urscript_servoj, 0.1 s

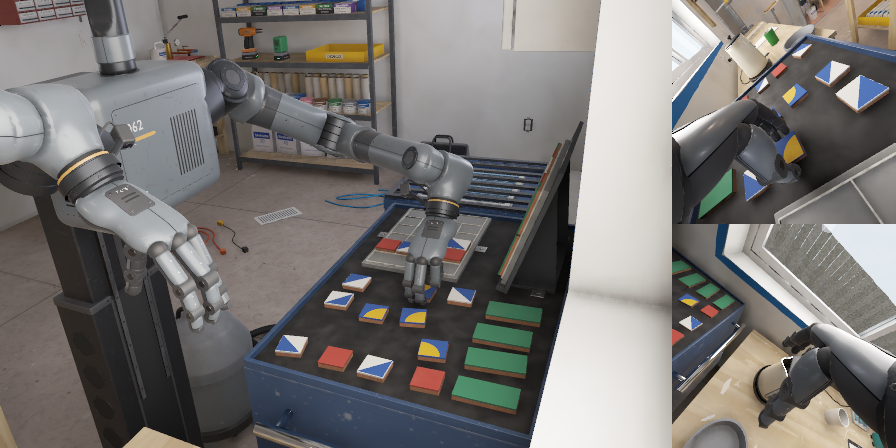R joints 55 138 -56 130 -67 42 -165, 418 -332 272, 0 0 -100, 100 0 -1, 96, tips 17 -13 122, 29 106 123, 6 107 125, -18 107 121. L joints 32 52 -35 100 90 -73 -55, 534 166 17, 0 -1 -100, 1 100 -1, 49, tips 17 -14 124, 27 -80 125, 6 -79 125, -13 -40 66. Torso joints 781. Base. Camera 844 -728 597, -43 80 -42, 89 45 -7
servoj([0.9635, 2.4104, -0.9768, 2.2738, -1.1687, 0.7327, -2.8788]) # right
rq_move(0) # right
set_thumb([0.017, -0.013, 0.122]) # right
set_index([0.029, 0.106, 0.123]) # right
set_middle([0.006, 0.107, 0.125]) # right
set_ring([-0.018, 0.107, 0.121]) # right
servoj([0.5537, 0.9004, -0.6066, 1.7454, 1.5758, -1.2727, -0.9686]) # left
rq_move(124) # left
set_thumb([0.017, -0.014, 0.124]) # left
set_index([0.027, -0.080, 0.125]) # left
set_middle([0.006, -0.079, 0.125]) # left
set_ring([-0.013, -0.040, 0.066]) # left
set_torso([0.781])
set_base([0.000, 0.000, 0.0000])

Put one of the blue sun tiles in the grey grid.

rq_move(188) # left
set_thumb([0.017, -0.025, 0.124]) # left
set_index([0.026, -0.068, 0.125]) # left
set_middle([0.006, -0.068, 0.125]) # left
set_base([0.000, 0.000, -0.0003])
